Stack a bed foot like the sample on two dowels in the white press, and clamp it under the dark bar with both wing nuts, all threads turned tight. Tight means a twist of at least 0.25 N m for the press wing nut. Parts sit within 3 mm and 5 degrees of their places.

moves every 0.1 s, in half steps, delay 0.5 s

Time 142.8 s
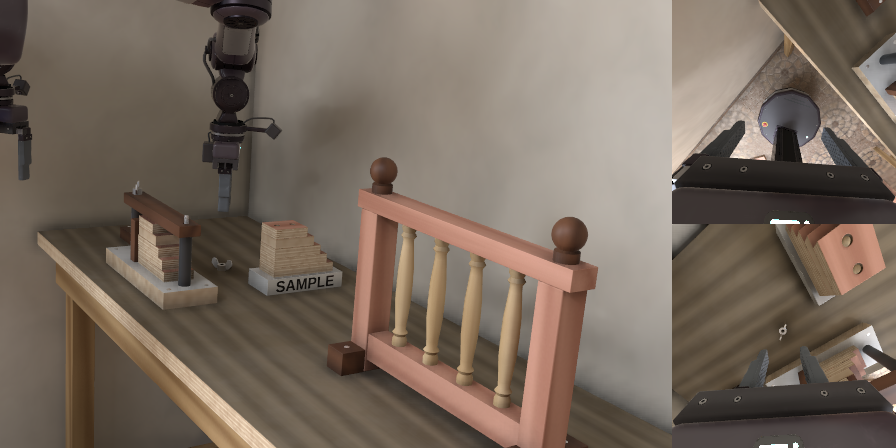C514 R452616686499600499500499400045e460513621 L348602674500600500594499467110e283565613

hold
R499502499
R499516501
R499532501
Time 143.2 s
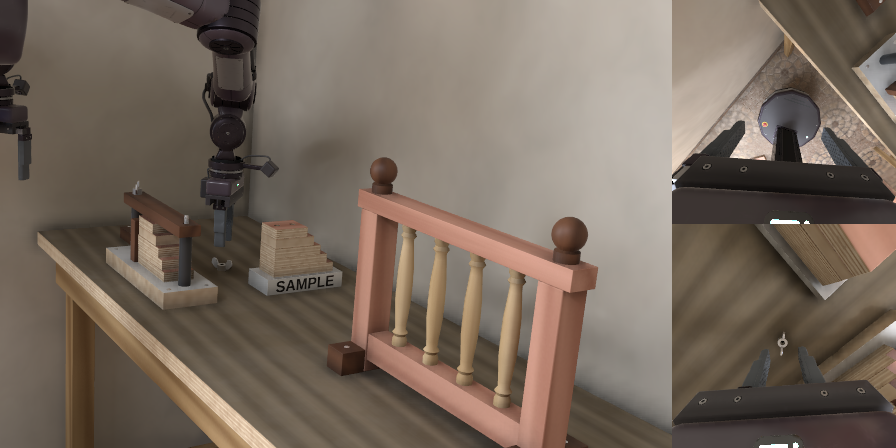C514 R452630686500600500486500401040e456522623 L347602674501600500594499467110e283565613

R499540501
R500540500501500499460
R500534500
R499526499
R499512499
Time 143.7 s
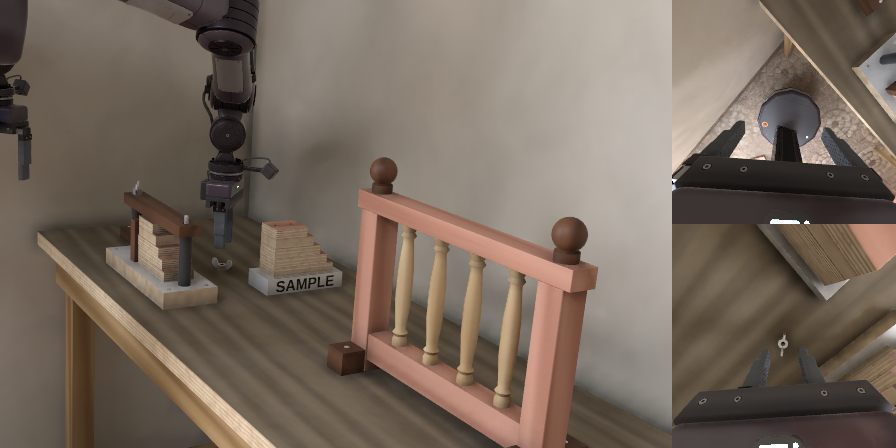C514 R452632686500600500486500401040e455523624 L347602674500600500594499467110e283565613

R497502497
hold
hold
hold
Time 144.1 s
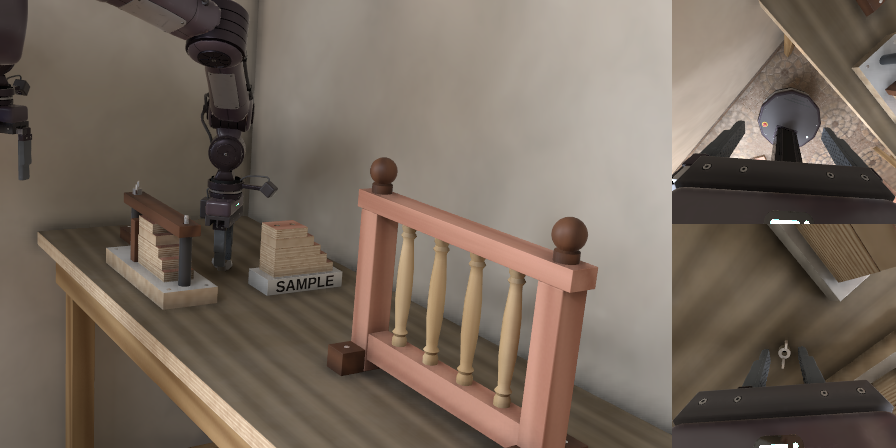C514 R452641687500600500487500401033e451528626 L347602674501600500594499467110e283565613

hold
R496468493499488501500e514474500
R494432486499478501500
R493404465499468501500
R487396439499460501500
R481396419500456500500
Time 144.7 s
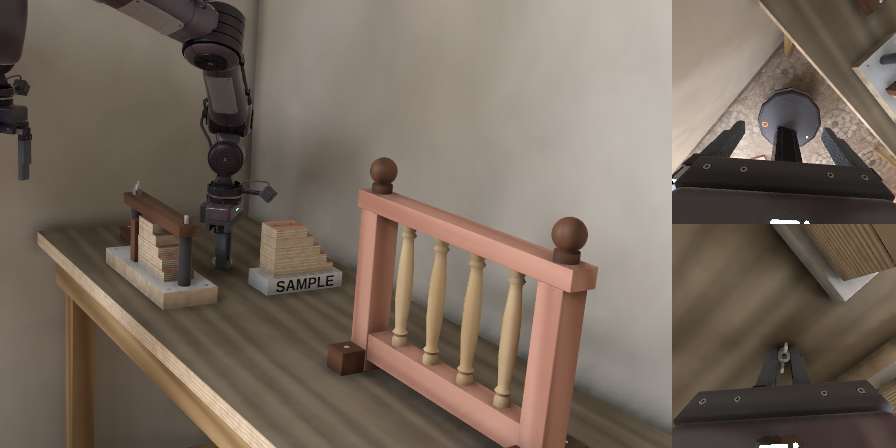C514 R452642687501600500486501401016e450529626 L347602674500600500594499467110e283565613

R477404404500452500500
R474414393499452501500
R474422387499454501500e531450404
R473428386499464501500e521456402
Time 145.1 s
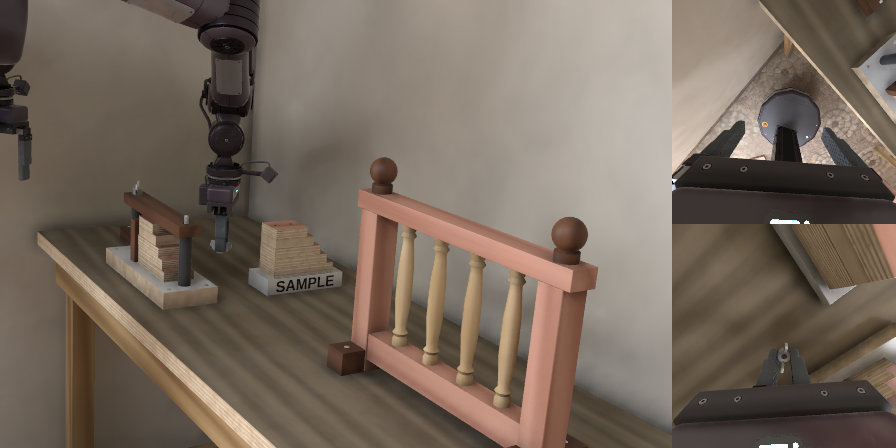C514 R451630683500600500502500400016e458519621 L347602674501600499594499467110e283565613

R471432390499476501500
R476446408497488500500
R483460435499496499500
R490478465
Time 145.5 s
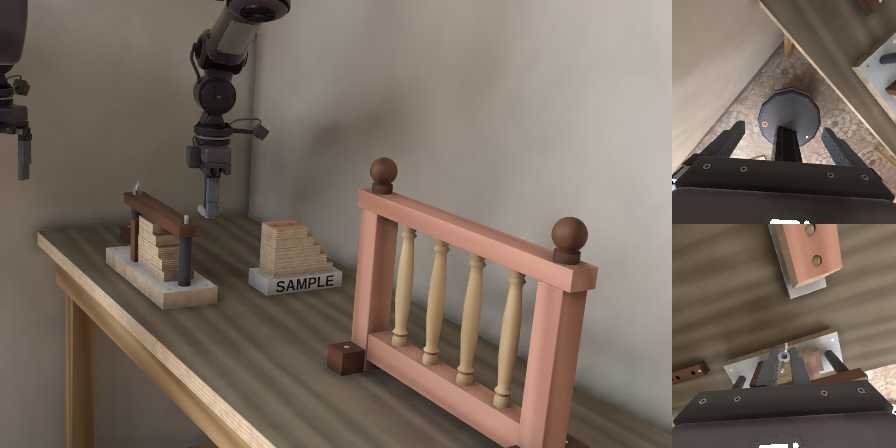C514 R447611666500600500532500405016e470506602 L347602674501600500594499467110e283565613

hold
hold
hold
hold
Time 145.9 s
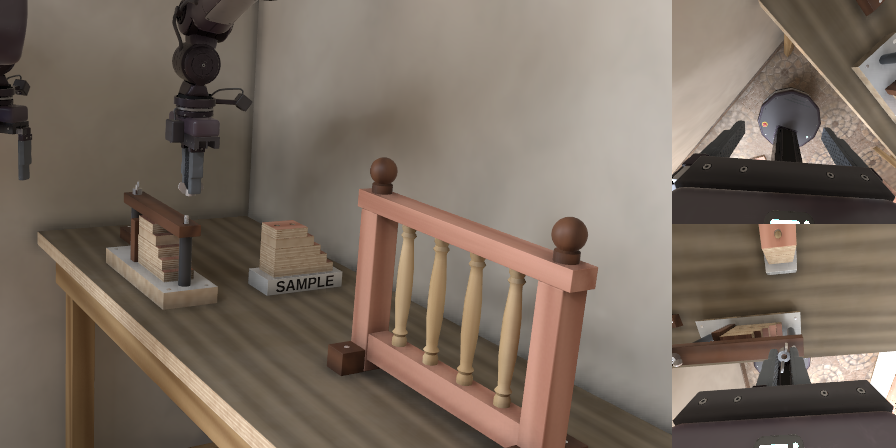C514 R441595640500600500553500415016e473499580 L347602674501600500594499467110e283565613

hold
hold
hold
hold
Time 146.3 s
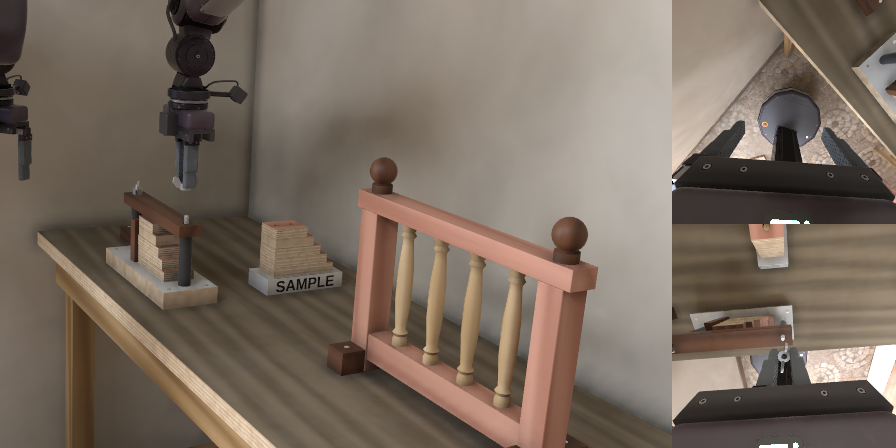C514 R440592636500600500554500416016e473498576 L348602674500600500594499467110e283565613

R500520503
R501540504
R501542504
R500534503
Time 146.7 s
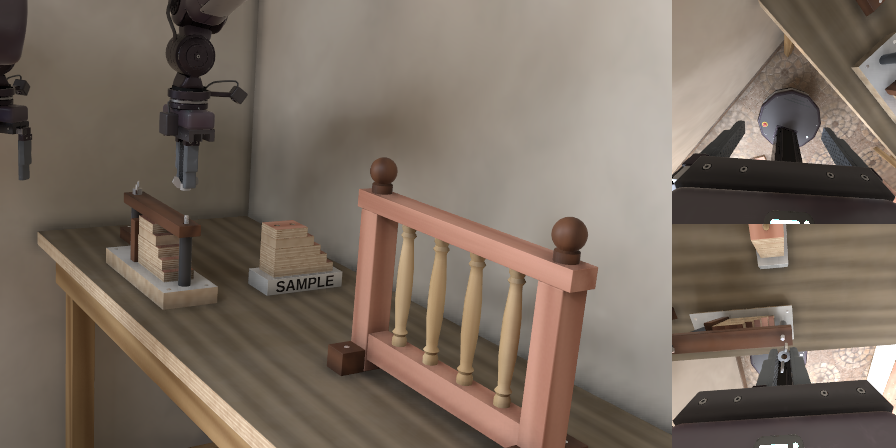C514 R440592636500600500554500416016e473498576 L348602674500600500594499467110e283565613

R499524501
R497516500
R496512499
R496508499
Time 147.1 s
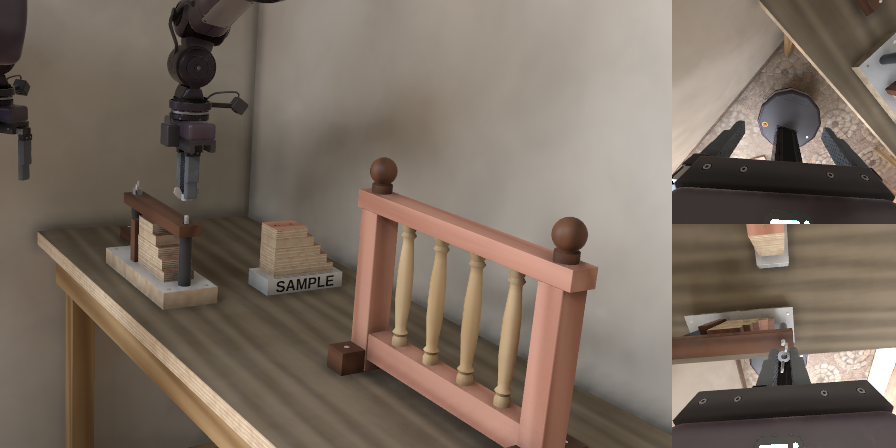C514 R441598637500600499554500416016e473500577 L348602674500600500594499467110e283565613

R499504499
hold
hold
hold
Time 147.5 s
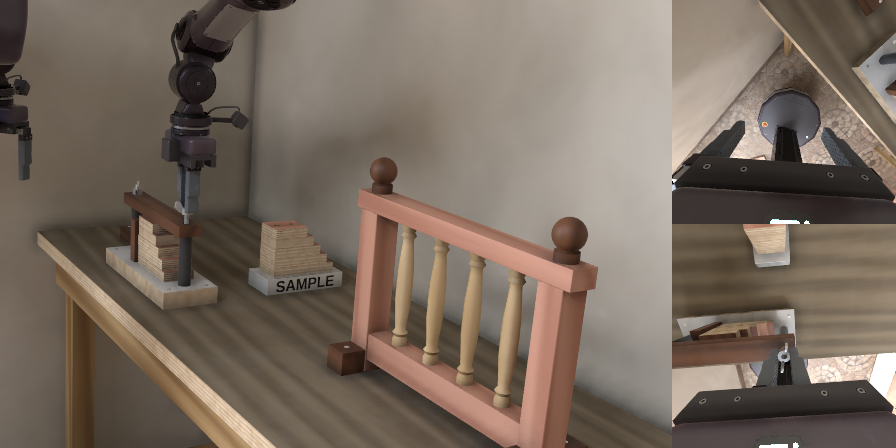C514 R441603637500600500554500416016e473502579 L348602674500600500594499467110e283565613

R497502500
R497506500500508500500
R497506500500546500500e501502501
R499500499500588500500
R499500499500608500500
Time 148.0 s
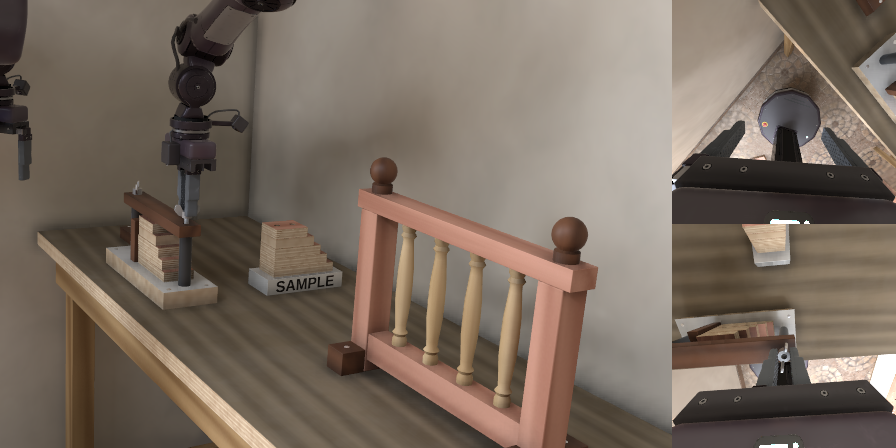C514 R441604637500600500554500416016e473503579 L348602674500600500594499467110e283565613

R497500500500610500500e500506497
R497500500500610500500
R497500500500610500500
R497500500500610500500
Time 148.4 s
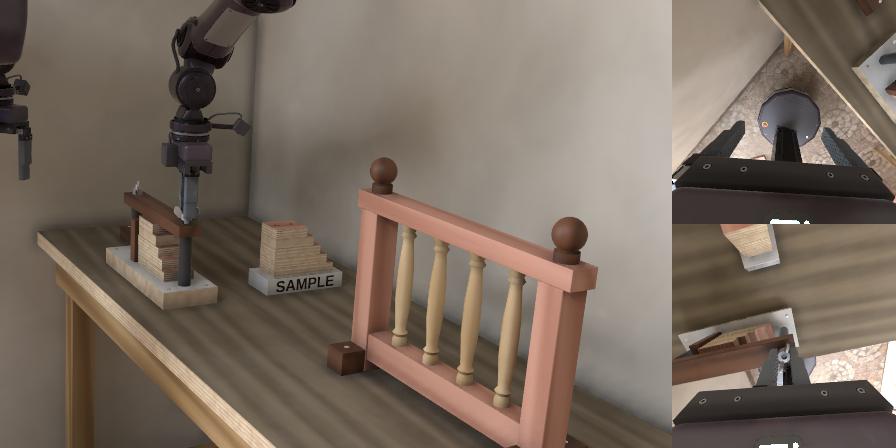C514 R441605637500600500532500405016e473503579 L348602674500600500594499467110e283565613

R497500500500610500500e499502504
R497500500500610500500
R499500501500610500500
R499500501500606500500
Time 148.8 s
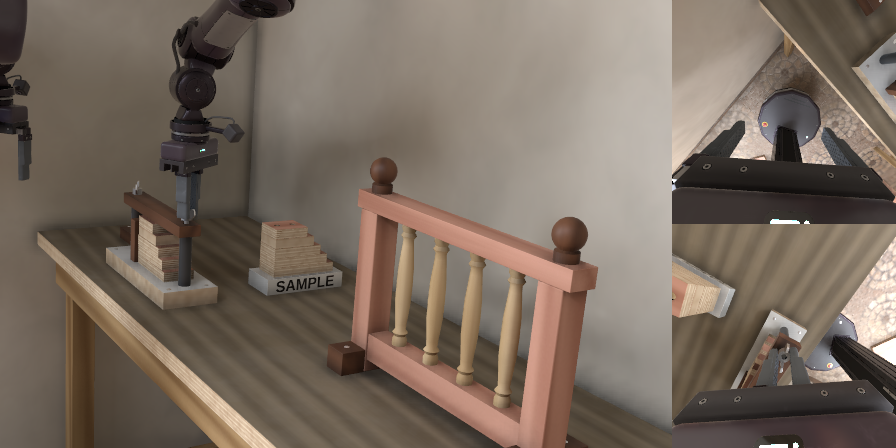C514 R441605637500600500451500413016e472505578 L347602674500600500594499467110e283565613

R499500501500596500540
R499500501500562500500
R499498501500528500500
hold
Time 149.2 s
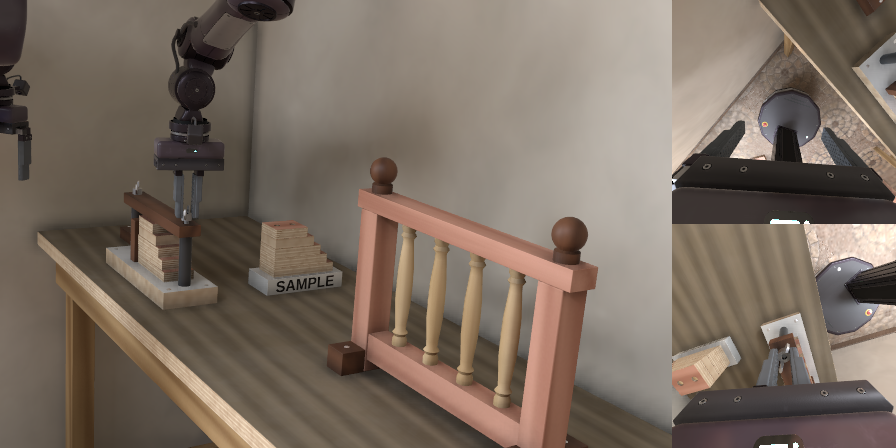C514 R441605637500600500403500478016e472506577 L347602674500600500594499467110e283565613

hold
hold
hold
hold
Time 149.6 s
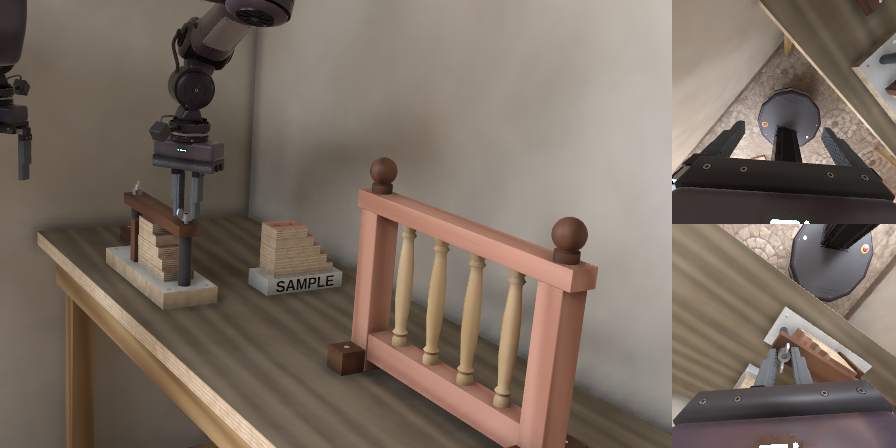C514 R441606637500600500406500535027e472508577 L347602674500600500594499467110e283565613

hold
R487492504
R476484507
R470486493500492500500
R467494476500482500500e500494497
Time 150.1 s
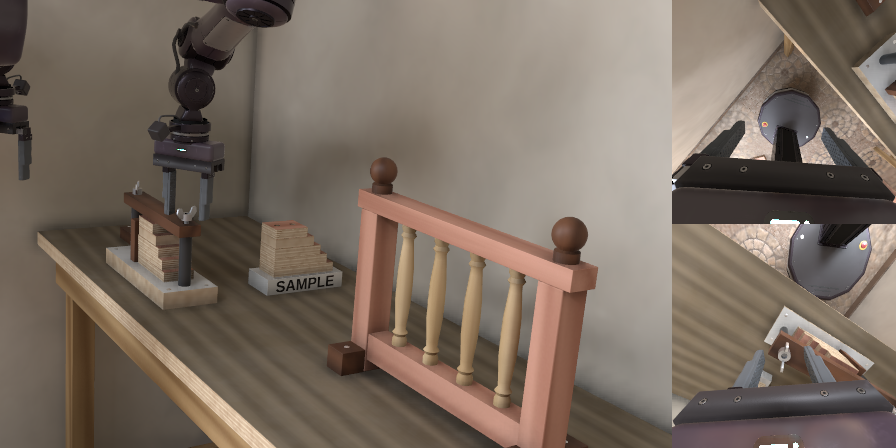C514 R441605637500600500407500537056e472508577 L348602674500600500594499467110e283565613

R463500477500478500500
R462500490500478500500
R465500507500478500500
R468498521500478500500
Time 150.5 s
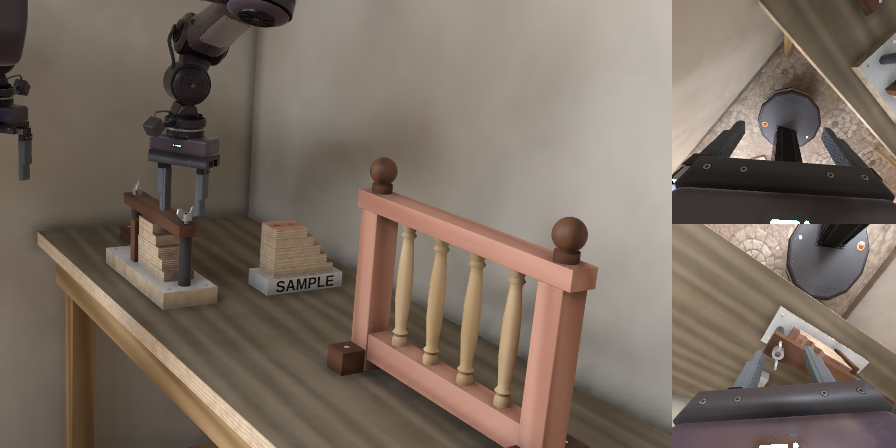C514 R438604638499600500407499536056e472508578 L348602674500600500594499467110e283565613

R480498531500478500500
R496498533500478500500
R513498530501478501500
R526498520501478501500
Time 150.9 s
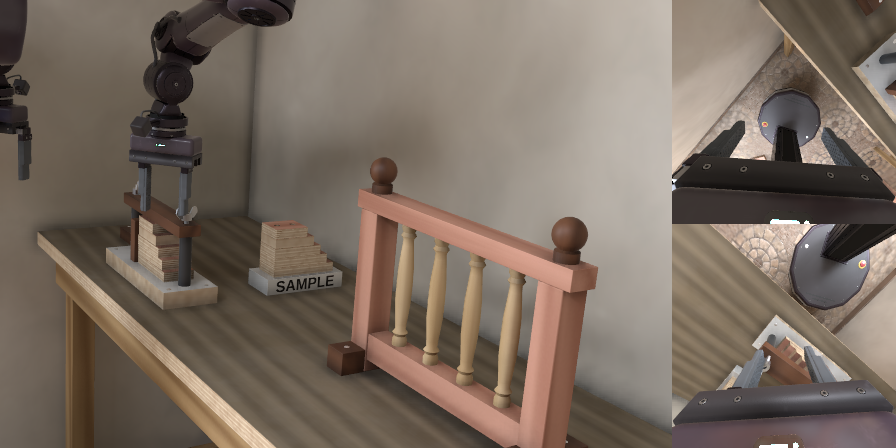C514 R432604634500600500403500522057e472508579 L348602674500600500594499467110e283565613

R534498503501478499500
R535498490501478499500
R532500479501478499500
R524500465500478500500
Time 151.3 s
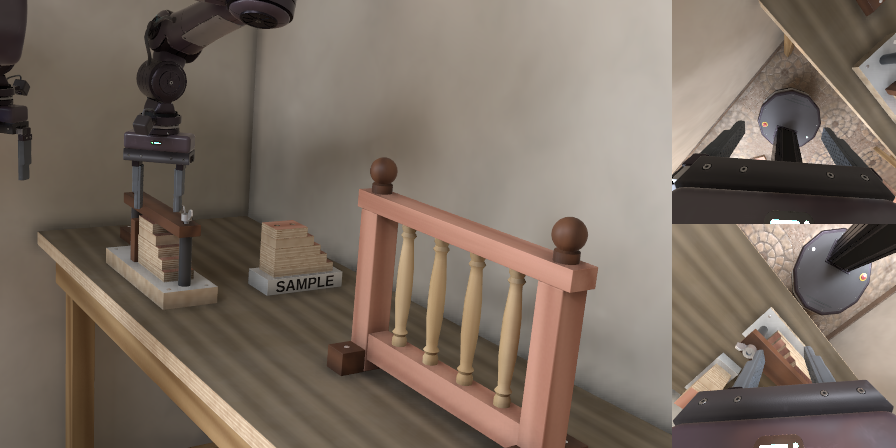C514 R429604640500600499400500504056e472509587 L347602674501600500594499467110e283565613

R511500458500478500500
R498500453500478497500
R483500458499478499500
R472498469500480500500
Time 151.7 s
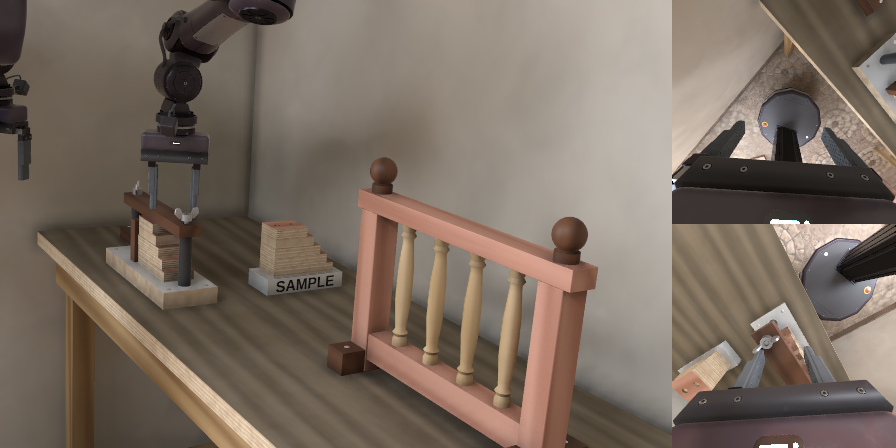C514 R436604640499600500401499487056e472508584 L347602674501600500594499467110e283565613

R465498485500480500500e500496511
R462500496499478501500e500500528
R466498511500478500500
R473498521500478500500
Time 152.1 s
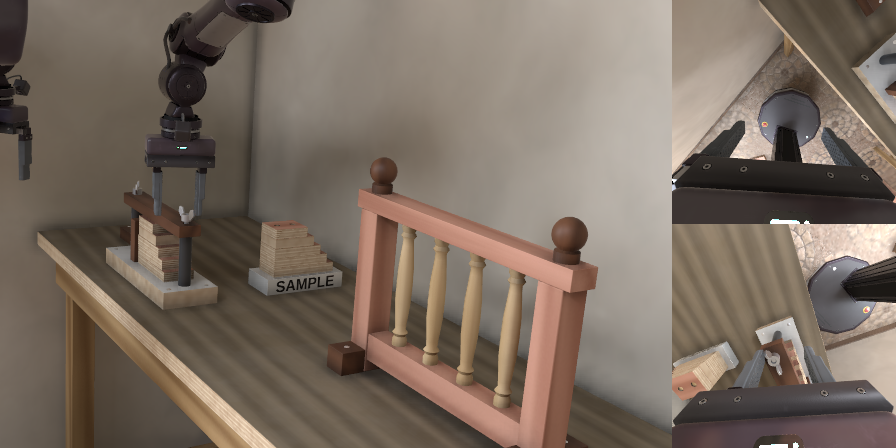C514 R437604632500600500405500470056e472506574 L348602674500600500594499467110e283565613

R487498530500478500500
R504498533500478500500
R517498528501478501500
R528498520501478501500
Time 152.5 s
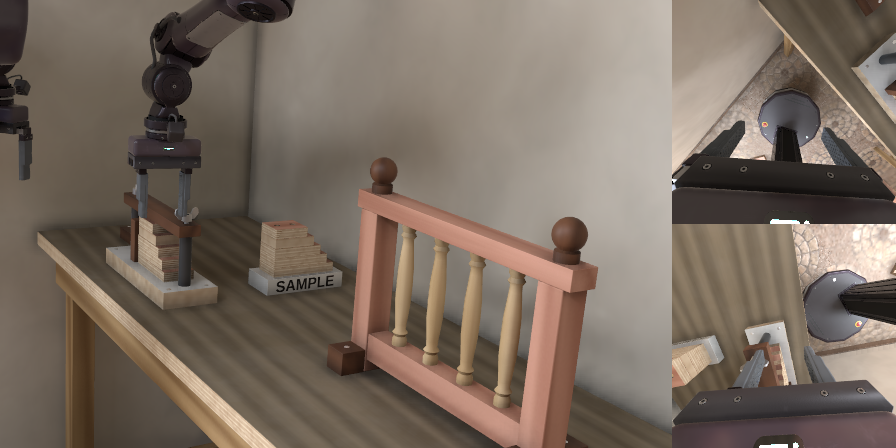C514 R431604629500600500411500455056e472506575 L348602674500600500594499467110e283565613

R537500508501478499500
R541500496501478499500
R535500479501478499500
R528500466501480499500
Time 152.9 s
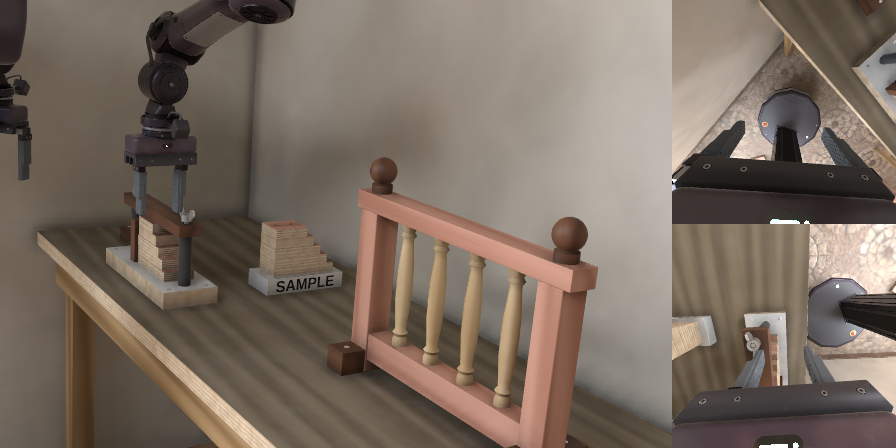C514 R430604635500600499419499441055e472507582 L347602674500600500594499467110e283565613

R515498459500480500500
R503498458499478499500
R486500463499478499500
R474500472500480500500
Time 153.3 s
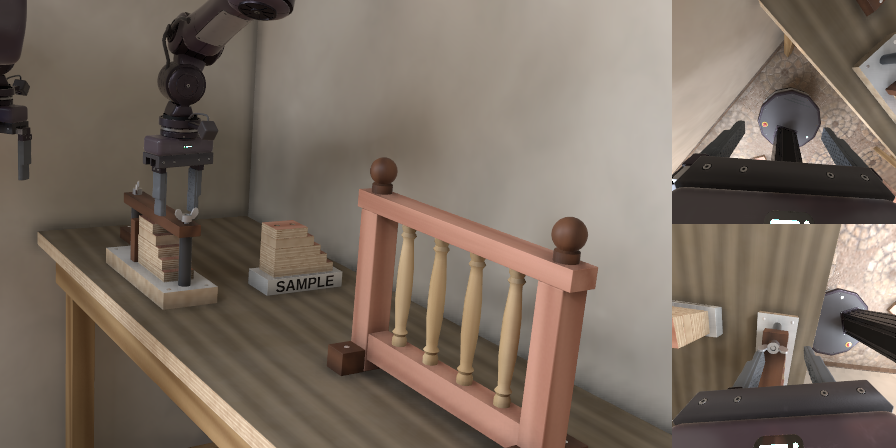C514 R438604636499600500431499428056e472506579 L347602674500600500594499467110e283565613

R465500482500480500500
R463500494500478500500
R469498511499478501500
R476498521499478501500e507496544
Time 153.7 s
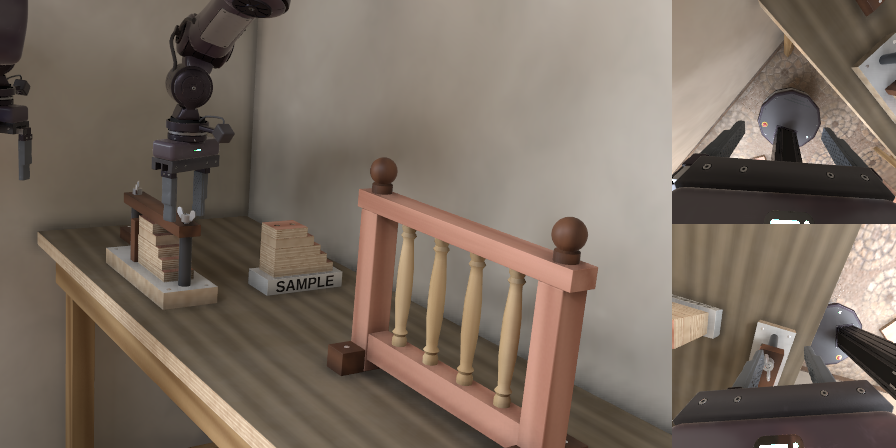C514 R441604628500600500443500418057e471505569 L348602674500600500594499467110e283565613

R486498520e504498530
R494498509500496500500e501500510
hold
hold
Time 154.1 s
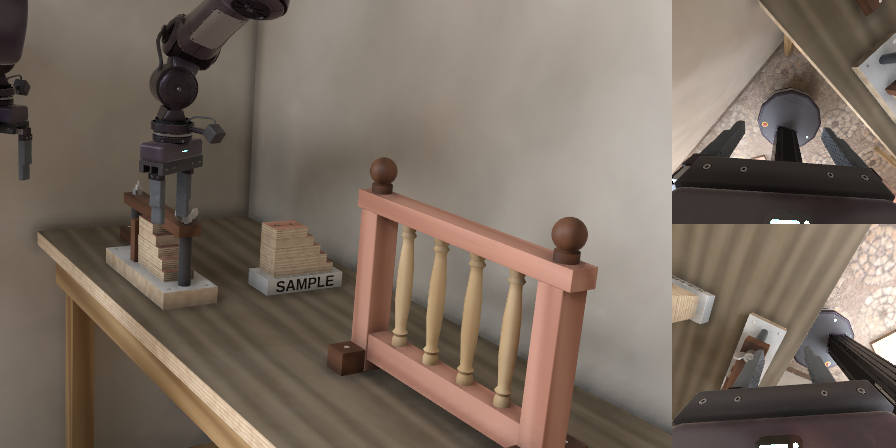C514 R435604625500600500457500410056e471505568 L348602674500600500594500467110e283565613

hold
R501498516500490500500
R509500528500482500500
R520500531501478499500
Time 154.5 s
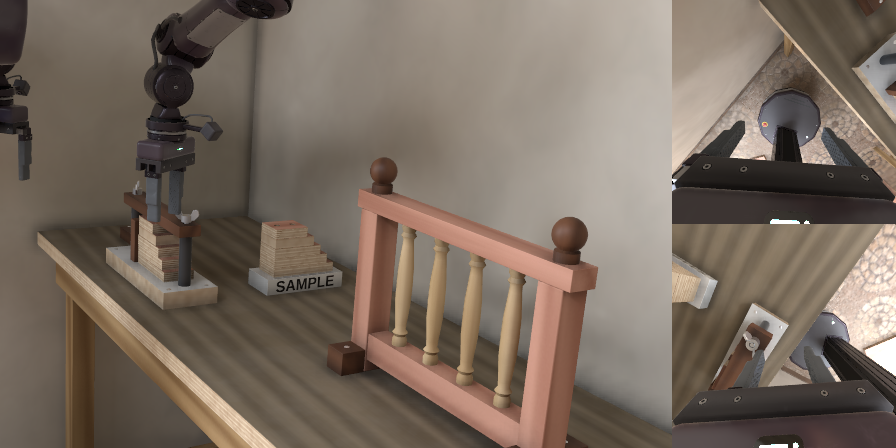C514 R433604628500600500465499406056e472505574 L347602674500600500594499467110e283565613

R531498528501478499500
R538498515500478500500
R541498498501478499500
R538498482501478499500
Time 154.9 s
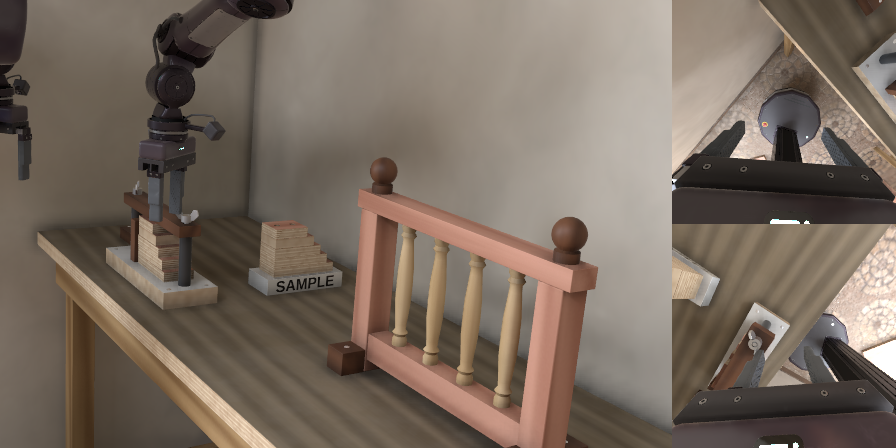C514 R434604630499600499469499405055e472505575 L348602673500600500594500467110e283565613

R530498470501480499500
R515500465500480500500
R501500465500478500500
R487500465499478499500
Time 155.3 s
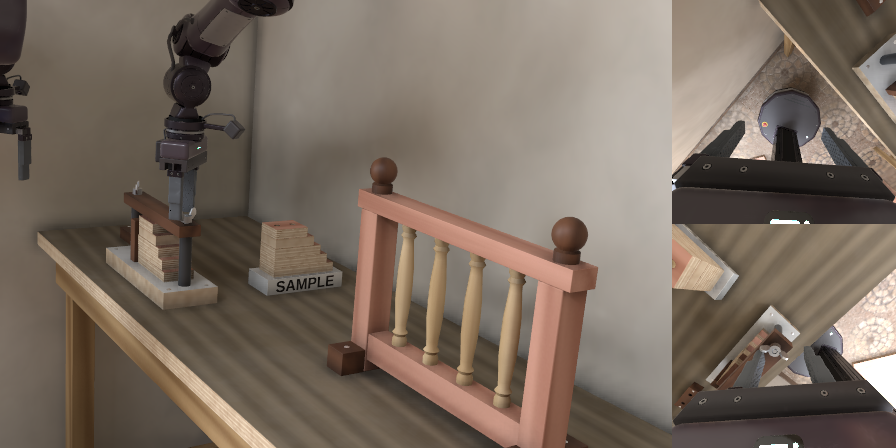C514 R441604634499600499486499401056e472505576 L347602674501600500594499467110e283565613

R476500470499478499500
R469500486500478500500
R466498500499478501500
R470498516499478501500
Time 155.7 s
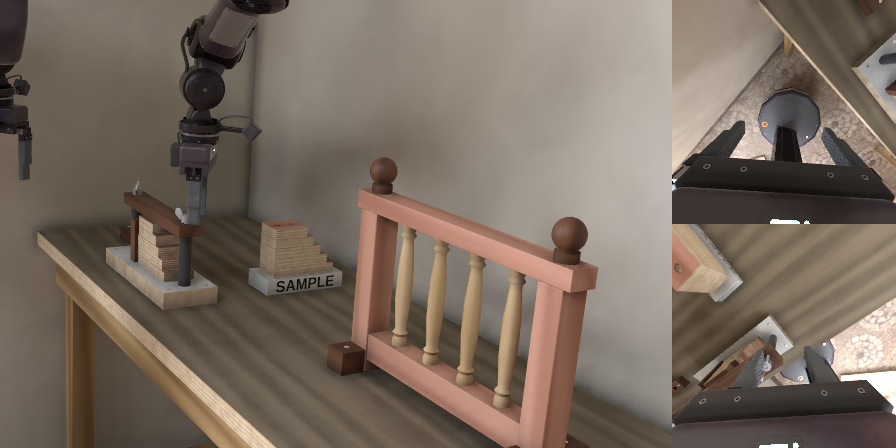C514 R446604628499600500502500400057e471503568 L348602674500600500594499467110e283565613

R477498528500478500500
R490498535500478500500e509494545
R500500540501478501500e506494540
R516498538501478501500
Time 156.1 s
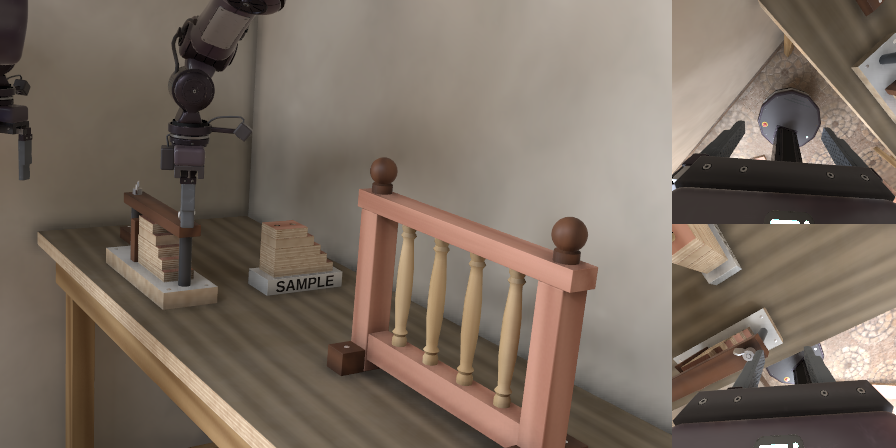C514 R442605624500600500518500402056e470503563 L348602674500600500594500467110e283565613

R530498530500478500500
R538498518501478499500
R542498503501480499500
R538500487501480499500
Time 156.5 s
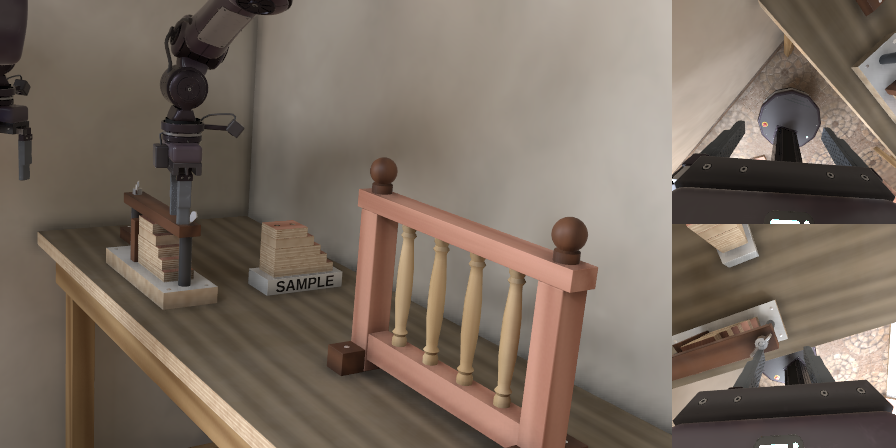C514 R439605629500600499534499406055e472504571 L348602674500600500594500467110e283565613

R528500474501478499500
R513498467500478500500
R501498465500480500500
R489500469500478500500
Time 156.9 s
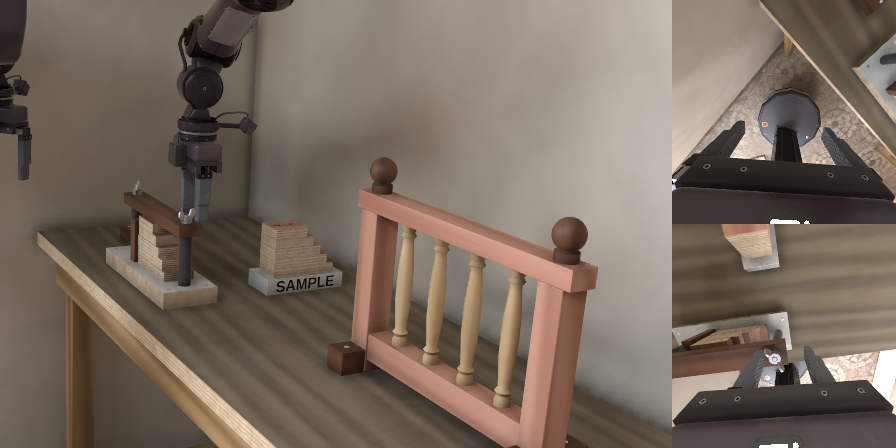C514 R444605635499600499549500413056e472503575 L347602674501600500594499467110e283565613

R477500477499478499500
R466500489499478499500
R463500503500478500500
R468498518499478501500
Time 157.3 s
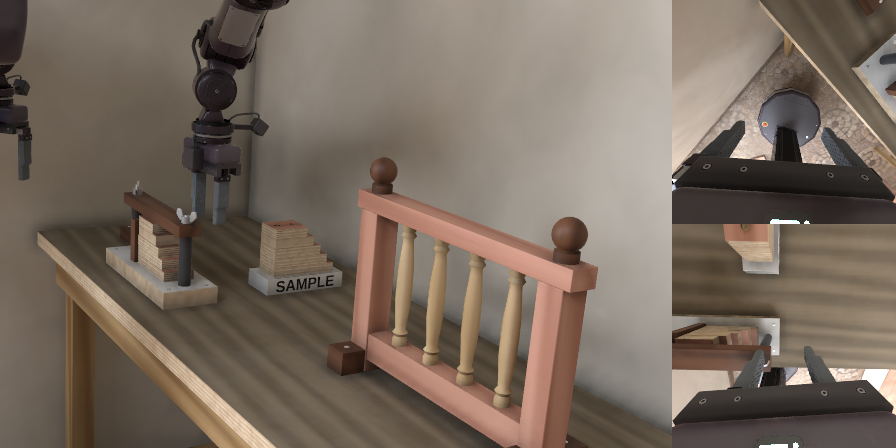C514 R451605630499600500564501423056e471502568 L347602674500600500594499467110e283565613

R476498530499478501500
R485498538501478501500
R497498542503480500489
R497502531500486500500e504496535
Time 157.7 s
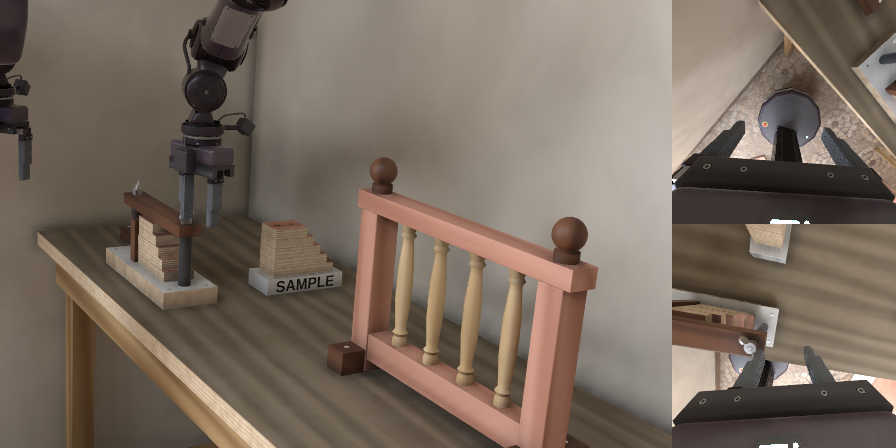C514 R447605627500600500575500434056e471502565 L348602674500600500594500467110e283565613

R492508520500496500478e503498528
R487510510
R486508506501502499460
R489502503501500499466
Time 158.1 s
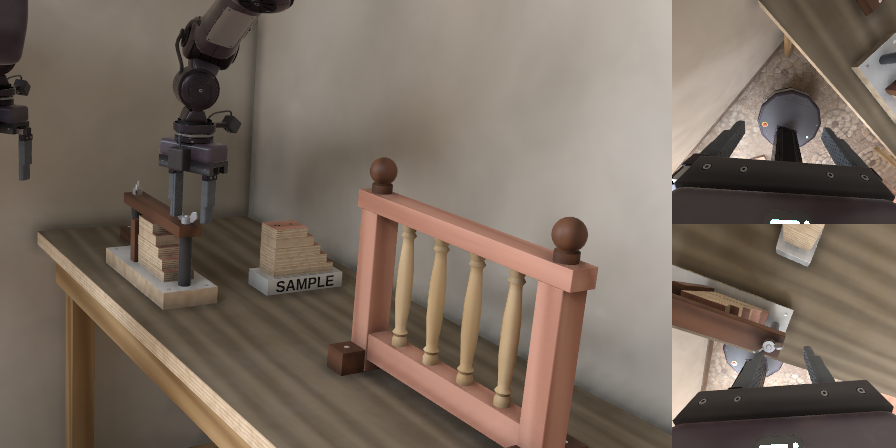C514 R444605632500600499584500446055e472503573 L348602674500600500594500467110e283565613

hold
hold
hold
hold
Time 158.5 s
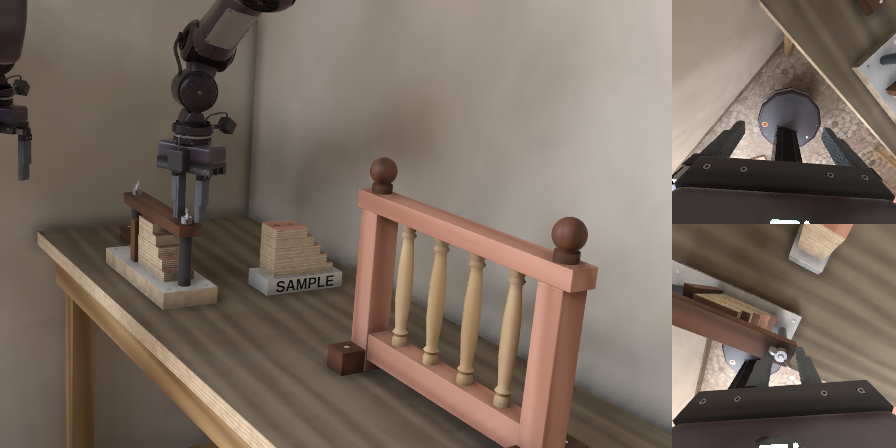C514 R442607637499600500587500451027e473503579 L347602674500600500594499467110e283565613

R499500499500542500500
R499500499500584500500
R497500497500596500500
R497500497500594500500e500506497
R496500499500592500500
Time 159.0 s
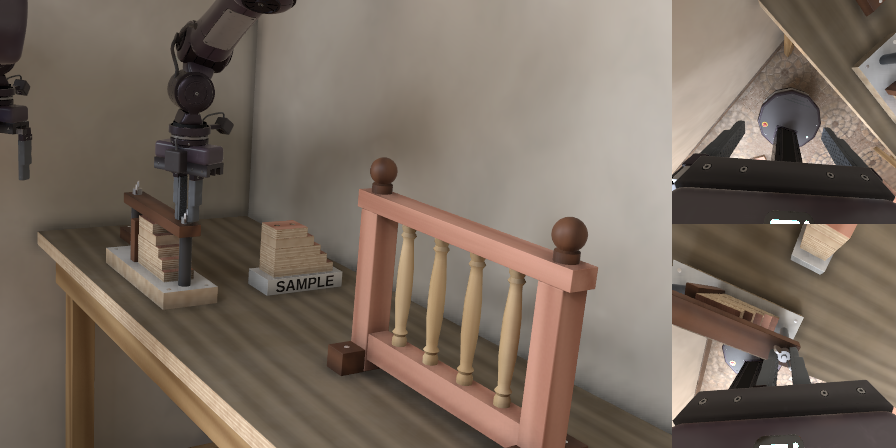C514 R441607637500600500587500451016e473504580 L348602674500600500594499467110e283565613

R497500500500590500500
R497500500500586500500
R497500500500580500500e501500499
R497500500500572500500
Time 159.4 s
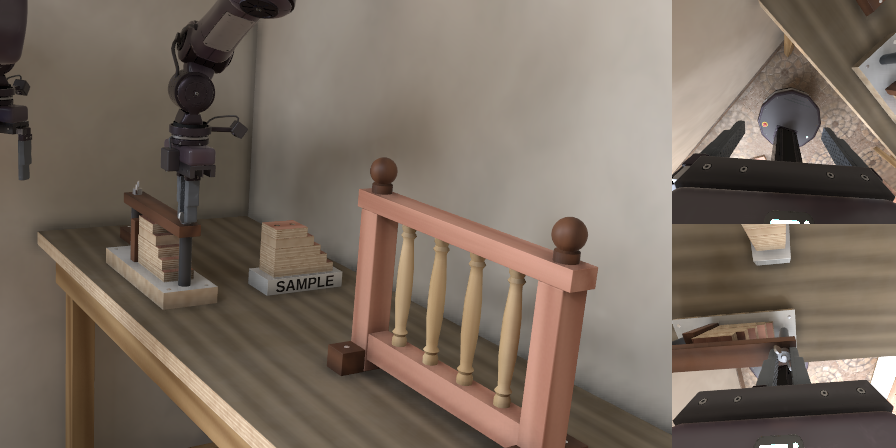C514 R441607637500600500546500411016e472505579 L347602674500600500594499467110e283565613

R497500500500560500500
R497500500500536500500
hold
hold
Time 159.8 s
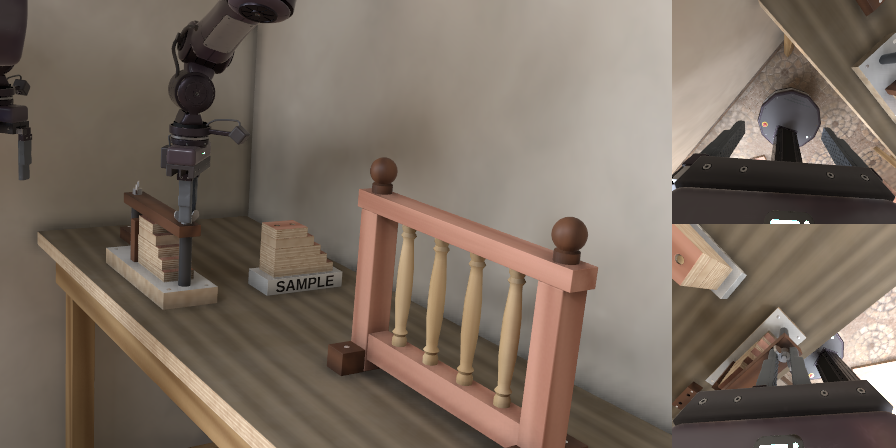C514 R441607637500600500481500402016e472507578 L348602674500600500594499467110e283565613

R497500500500530500500
R497500500500552500500
R497500500500540500500
hold
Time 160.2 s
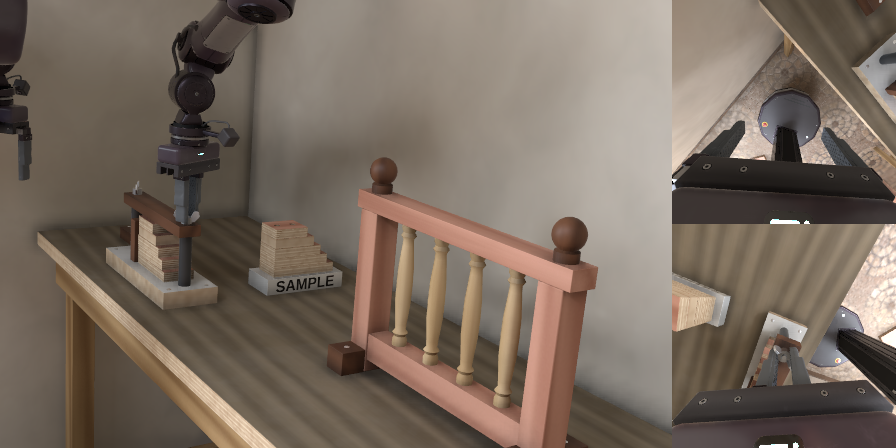C514 R441607637500600500449500414016e472507578 L348602674500600500594499467110e283565613

hold
hold
R497500500500500500533
R497500500500496500500
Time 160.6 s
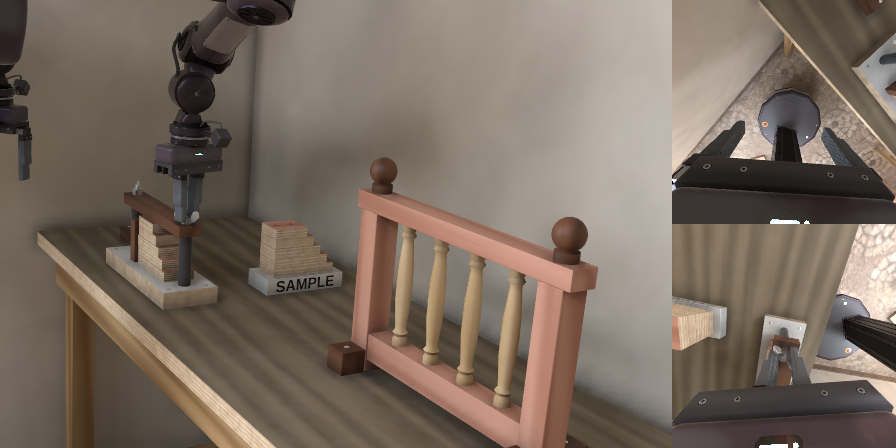C514 R441607637500600500431499427017e472507578 L348602674500600500594499467110e283565613

hold
hold
hold
hold
hold
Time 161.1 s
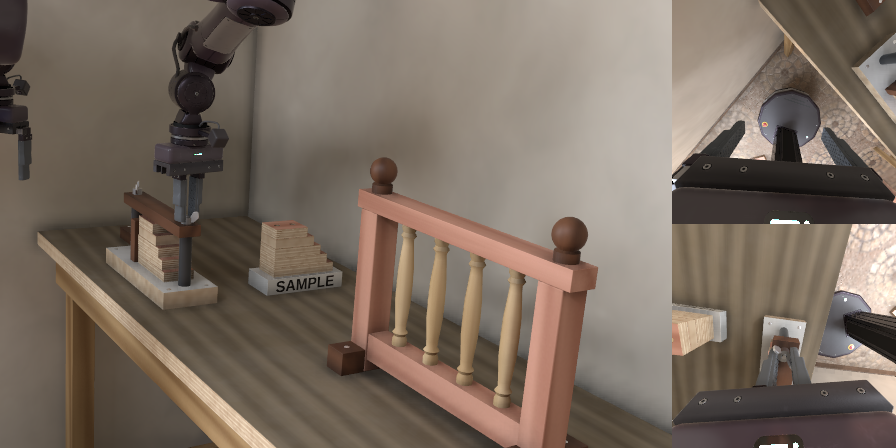C514 R441607637500600499429499429017e472508578 L348602674500600500594499467110e283565613

hold
R497474500501500499500
R499448501
R499424504e503470492
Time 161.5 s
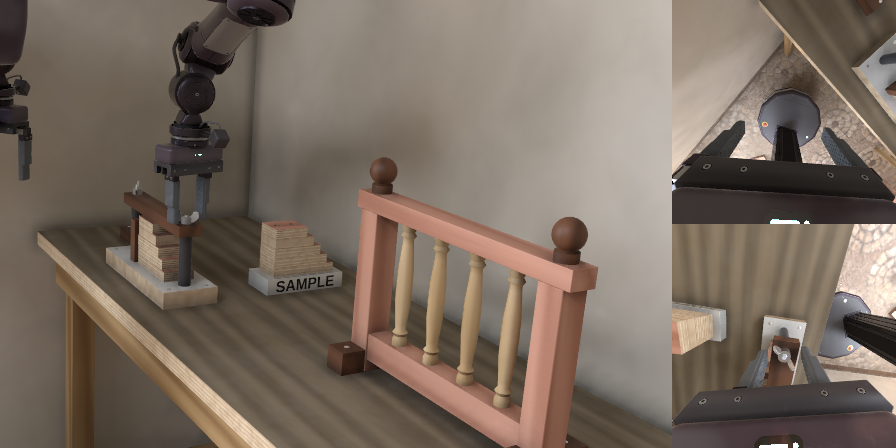C514 R441607637500600499431499428048e472508578 L348602674500600500594499467110e283565613

R497410508e504456499
R496406513e503444506 Le500502503
R496410513e501438507
R494428511e499448510
R496452507e497462508
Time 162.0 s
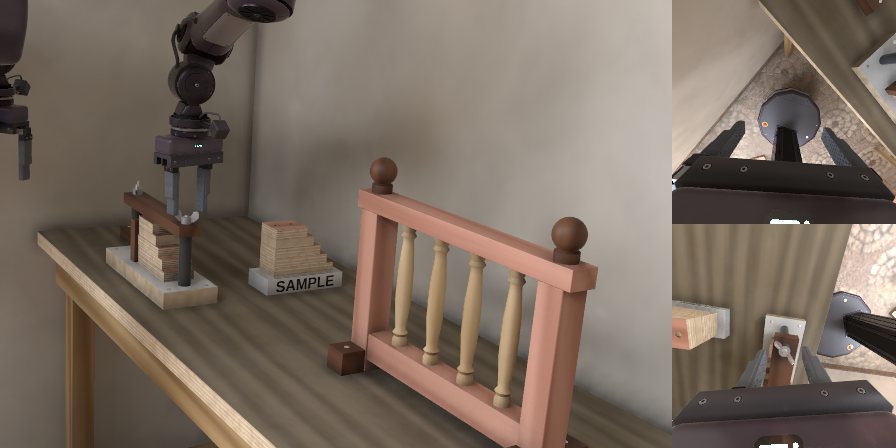C514 R441604637500600500431500428050e472506577 L348602674500600500594499467110e283565613

R497476503e499480504
hold
hold
hold
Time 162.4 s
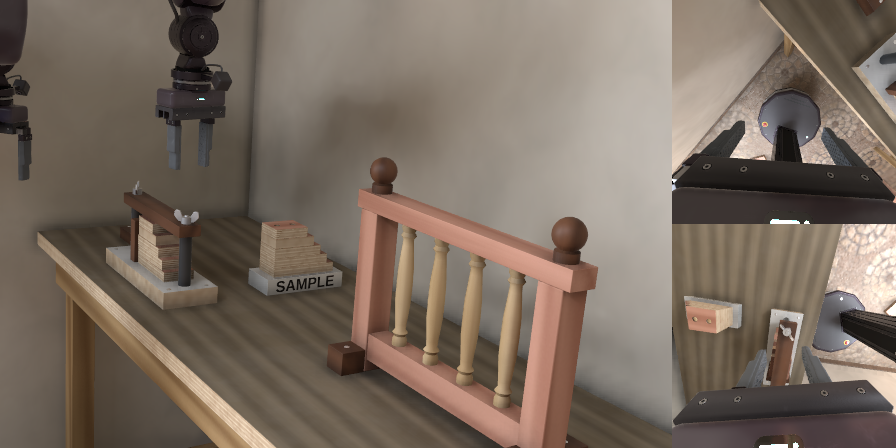C514 R441582640500600501431500428050e472495577 L347602674500600500594499467110e283565614

R497498500
hold
hold
hold
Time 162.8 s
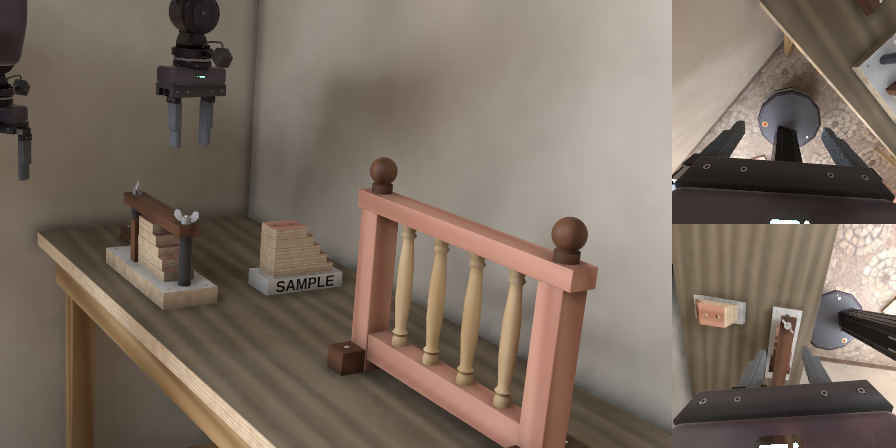C514 R441576641500600500431500428050e472489577 L347602674500600500594499467110e283565614

hold
hold
hold
hold
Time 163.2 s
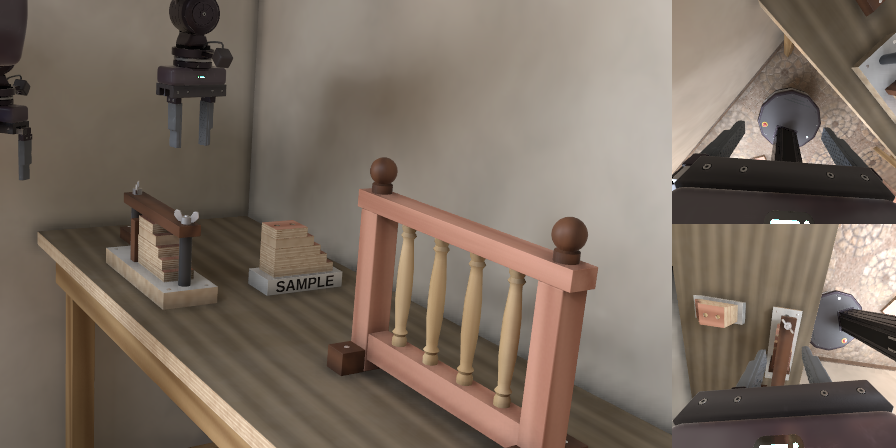C514 R441576641500600500431500428050e472489578 L348602674500600500594499467110e283565614

hold
hold
hold
hold
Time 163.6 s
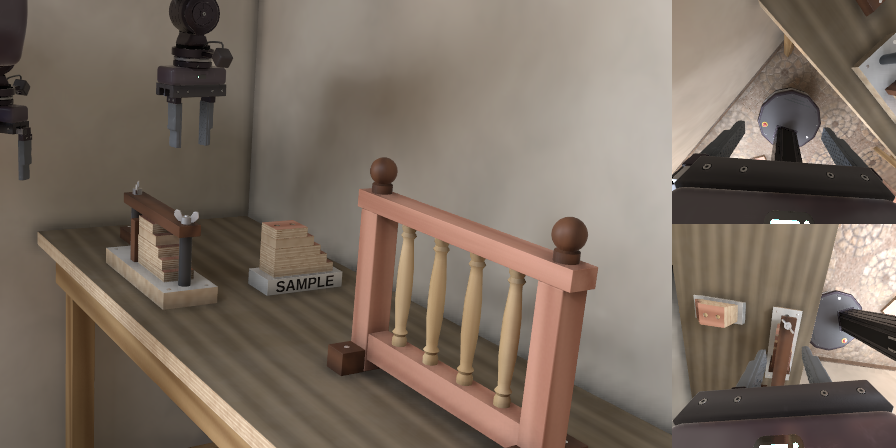C514 R441576641500600500431500428050e472489578 L348602674500600500594499467110e283565614

done
